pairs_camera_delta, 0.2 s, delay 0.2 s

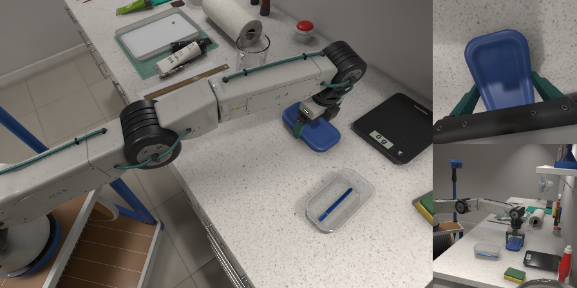R 275 -54 750, 3 51 86, 83 -49 26, 97. Camera 626, -7 -55 -83

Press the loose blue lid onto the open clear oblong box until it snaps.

position x=-11 y=-28 z=-61 rotation rx=+0.2 ry=+1.5 rz=+2.0 grip=-17
